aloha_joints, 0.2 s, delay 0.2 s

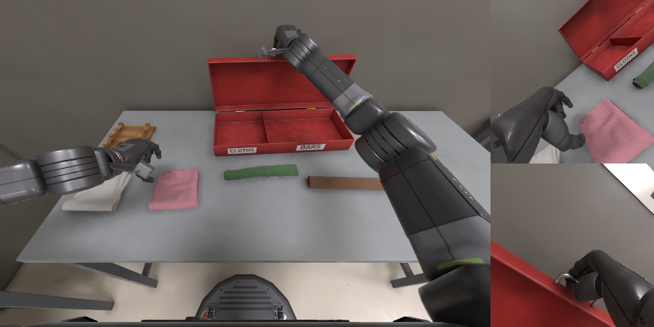R joints 82 14 -60 51 13 -35 50, 810 -113 1151, 70 5 -71, 71 5 71, 0, tips 15 43 122, 21 52 124, 5 51 124, -12 57 121, -28 55 109. L joints 108 77 -115 139 38 -60 75, 410 260 991, 21 -2 -98, -98 6 -21, 40, tips 15 -9 124, 15 -84 125, 6 -44 74, -10 -40 66, -21 -39 59. Torso joints 311. Base. Head 0 49. Camera 84 2 1398, 64 0 -77, 0 -100 0
[1.878, 1.340, -2.006, 2.432, 0.656, -1.055, 1.312, 0.41, 0.015, -0.009, 0.124, 0.015, -0.084, 0.125, 0.006, -0.044, 0.074, -0.010, -0.040, 0.066, -0.021, -0.039, 0.059, 1.433, 0.241, -1.053, 0.891, 0.231, -0.617, 0.877, 0.00, 0.015, 0.043, 0.122, 0.021, 0.052, 0.124, 0.005, 0.051, 0.124, -0.012, 0.057, 0.121, -0.028, 0.055, 0.109, 0.311, 0.000, 0.000, 0.000, 0.000, 0.849]

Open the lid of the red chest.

[1.878, 1.340, -2.006, 2.432, 0.656, -1.054, 1.312, 0.42, 0.015, -0.009, 0.124, 0.015, -0.084, 0.125, 0.006, -0.043, 0.074, -0.010, -0.040, 0.065, -0.021, -0.039, 0.059, 1.444, 0.225, -1.054, 0.858, 0.239, -0.615, 0.869, 0.00, 0.016, 0.051, 0.119, 0.021, 0.047, 0.122, 0.005, 0.050, 0.123, -0.012, 0.057, 0.121, -0.028, 0.054, 0.109, 0.311, 0.000, 0.000, 0.000, 0.000, 0.849]
